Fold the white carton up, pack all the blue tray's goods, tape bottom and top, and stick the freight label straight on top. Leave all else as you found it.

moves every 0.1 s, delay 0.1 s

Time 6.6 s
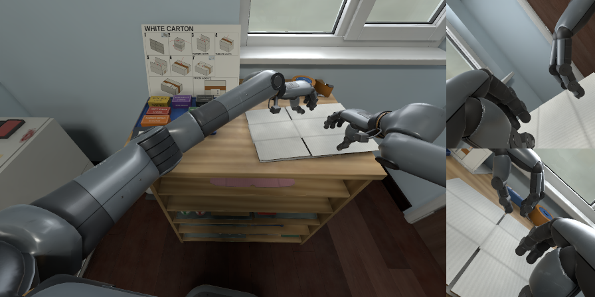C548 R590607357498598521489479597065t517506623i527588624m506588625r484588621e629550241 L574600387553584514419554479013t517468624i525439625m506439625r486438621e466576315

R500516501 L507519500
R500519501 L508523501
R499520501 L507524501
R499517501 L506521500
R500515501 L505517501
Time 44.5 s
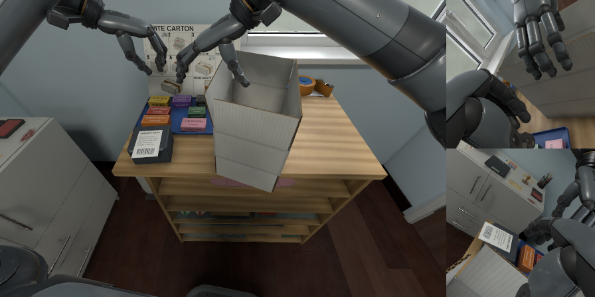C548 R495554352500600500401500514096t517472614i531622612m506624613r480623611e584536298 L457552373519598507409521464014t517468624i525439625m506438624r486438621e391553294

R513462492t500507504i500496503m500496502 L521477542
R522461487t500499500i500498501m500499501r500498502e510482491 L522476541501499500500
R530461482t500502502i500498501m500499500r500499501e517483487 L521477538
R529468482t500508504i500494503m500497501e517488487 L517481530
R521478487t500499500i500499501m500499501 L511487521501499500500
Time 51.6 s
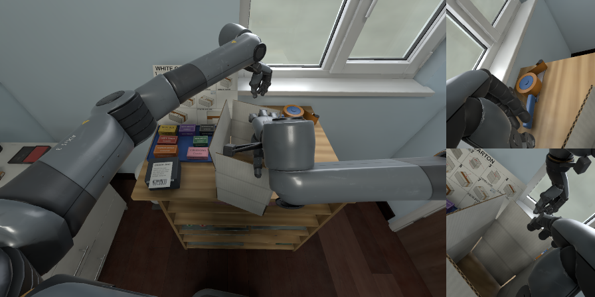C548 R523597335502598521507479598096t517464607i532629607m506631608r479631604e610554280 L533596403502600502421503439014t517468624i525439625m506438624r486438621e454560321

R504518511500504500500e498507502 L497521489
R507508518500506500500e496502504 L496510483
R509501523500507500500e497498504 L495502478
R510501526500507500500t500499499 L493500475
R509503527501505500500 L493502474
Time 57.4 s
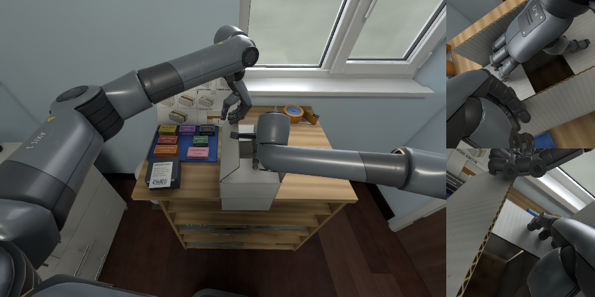C548 R531623358501600501520499598096t518463606i532629607m506630608r480630604e604562286 L507600373453588493413452486013t517468623i525439625m506440624r486438621e440557322

Rr500501499 L511526500501501490500t500502500i500497500m500489502r500498500
L503526499502500485500t500508500i501492500m500484501r499492500
R500502499t499502501i500497502m500496503r500498502 L496524499502500482500t500513500i501487500m500478500r499487500
R500495499t499506506i499492507m500492507r501492507 L492521500502500483500t500517500i502484500m500477499r499486501
R500484499t499511510i499488510m500488510r501488510 L493518500502500486500t500517500i502483500m500472497r499484500
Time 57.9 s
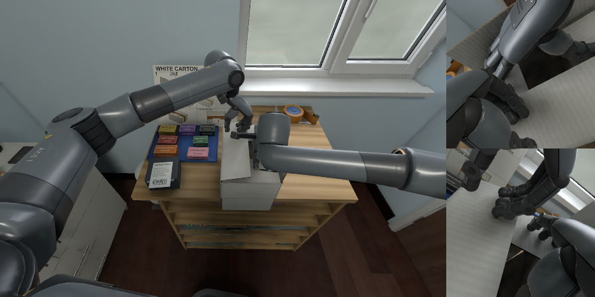C548 R531622357501600501520499598096t517465608i531626609m506627610r480628606e604562286 L510612373477597497404477485039t517480624i526427625m506422624r485426621e429568317

R501465500t500511508i499489509m500488509r501488509e504480500 L495514500501501490500i502484500m500476497
R502451500t500511506i499487508m500488508r501488508 L497510500500501494500i501487499m500482498
R504447499501498500500t500509504i499487508m500488507r501489507 L498507499500500497500i501489499m500492499
R506451500501495501500i499488506m500488505r501489506 L497506499m500502501
R510464501502489502500i499495503m500495503r501490504 L497505500500500500500m500506502
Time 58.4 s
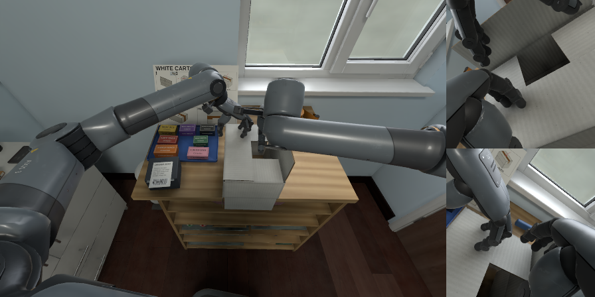C548 R532598357500600502517498598096t517481619i529607623m506608624r482610619e607550284 L508614373489599499402489485070t516492624i527413624m506398622r484415621e423572314

R514478502504484503500t500502501i500496502m500496501r500496502 L497505500m500514503
R519491502505479504500t500502501m500497500r500496500e525494470 L497505500500500500500m500515502
R521499502506475504500t500503501i500497501r500498500e525493466 L497505499i500502501m500514502
R522502502507474504500t500506502m500498500e522497466 L495505498499501500500i499505501m500511501
R521503503506474505500e517496470 L494505498499501499500i499506501m500508501
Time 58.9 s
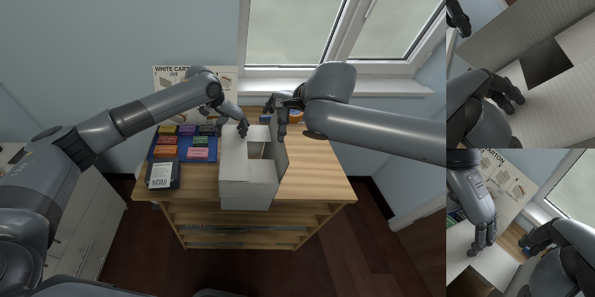C548 R541593358491599509477489597096t517486621i529603625m506603624r482603621e619547269 L506615372492600499401492485063t516492624i528410625m506415624r484415621e420573313

R520503504506473505500 L493505499i499506500
R520503504506473505500t500503501i500499500 L493505500500500500500
R521503505506475505500 L494505500500500499500i500505500m500501500
R521503505506476504500 L494505500500500497500m500499500
R521503504507476504500e502520500 L494506500500500492500
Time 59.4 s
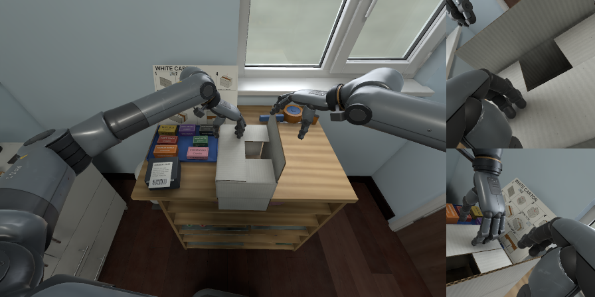C548 R552594360477597512436476573095t517491623i529602625m506603624r482603621e623545260 L504615372497600500401497485059t516492624i527416625m506418624r484415621e417574311

R521503503506474504500 L495508500501500486500m500499500
R522504503506473505500 L495511500503500481500i500499500m500499501
R520503504506473505500 L495512500503500479500i500498500
R520504504506473504500 L495512500502500480500
R520506504506474504500 L496511501502500482500
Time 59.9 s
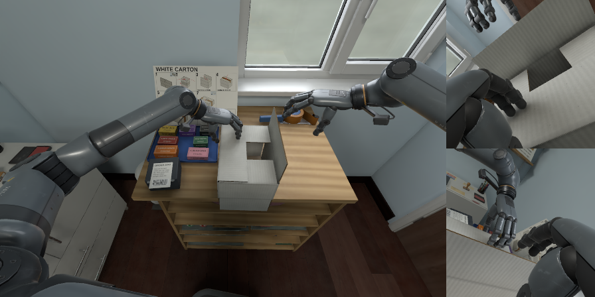C548 R563596362463593510413462531095t517491623i529602625m506603624r482603621e620560266 L504619372531595505406531486061t516492624i527415625m506414625r484415621e409585301

R514515504504480503500 L497508501502500489500
R505526502502487502500 Lm500502500
R492526501500493500500
R480518501e495505506
R471511501e497502504 Lm500503499e498498502
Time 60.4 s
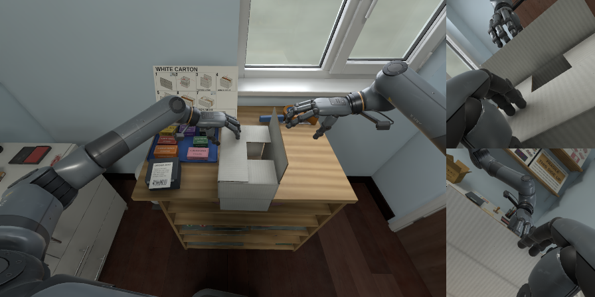C548 R563605362458591505410458509095t517491623i529602625m506603624r482603621e613566274 L504620372540591507410541487061t516492624i527415625m506413625r484415621e408588298

R466508501e496504504
R466510501i500501500e495506503 L499503501
R469517501e493510505
R475526502i500503499e492512505
R481532502e492513504 Lt501498500m500500501
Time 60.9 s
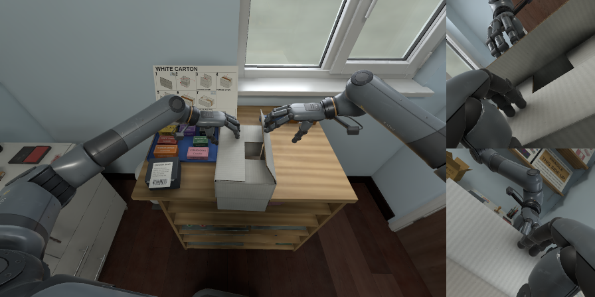C548 R547611363458591505410458509096t517491623i529604624m506603624r482603621e610570277 L504620372540591507410541487062t516494623i527415625m506416624r484415621e408587299

R489532501e493512502 Lt501497500
R495529500e495510501 Lm500499501
R499522500m500496501 Lm500500501
R501516500i500499501m500494502 Lt501498500
R502510500i500498501m500493502 Lt501500500
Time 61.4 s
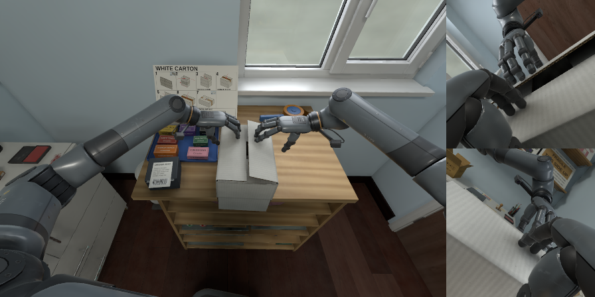C548 R543622363457590505410457509096t517491623i529604624m506607624r482603621e608574278 L504620372540591507410541487061t517491623i527415625m506413625r484415621e408587299

Ri500497501m500492502 Lt500501500
R501505501m500491501
R502504501t500504501i500496501m500494501r500499500 Lt500502500i500498500m500501500r500498500
R506498500t500510501i499491501m500492501r501493500 L496497502t500507500i501493500m500495500r499493500
R510490500t500514500i499487500m500488500r501488500 L491489502t500512500i501488500m500488500r499488500
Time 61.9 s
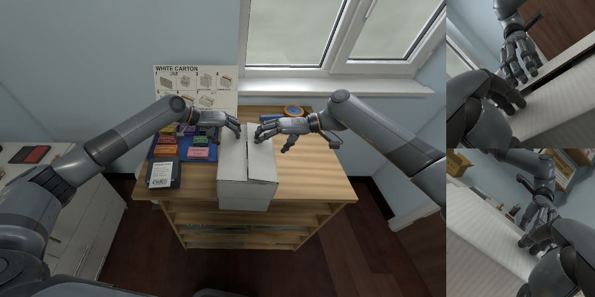C548 R544622363458590505410457509091t517495624i529601625m506604625r483601621e608574278 L503619372540591506410541487066t517494623i527412625m506411625r484412621e408587298

R517476500500501499500t499511500i499488500m500488500r501488500 L484475501t500515500i501485500m500483500r499485500
R523462499499502499500t499510500i499489500m500488500r501488500 L479462499i501490500m500485500
R524457498498507497500t500507500i499489500m500488500r501489500e518474487 L482458491499500503500m500489499
R520459497498514495500t500507500i500495500m500488500r500495500 L490460481499500505500m500500499
R516464496497519494500i500496500m500495500r500496500 L498466472499500507500m500504500
